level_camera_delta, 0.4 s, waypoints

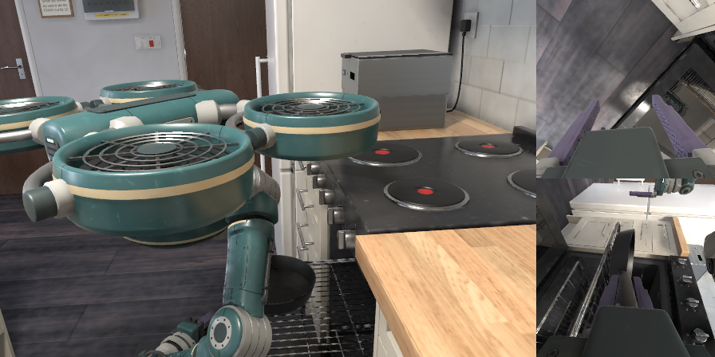R -125 610 787, 47 13 87, 8 -99 11, 21. L -160 654 1307, 0 100 0, 74 0 -67, 80. Camera 1242, -1 34 94, 100 4 0

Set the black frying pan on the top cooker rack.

R594491513504501497480 L501500500
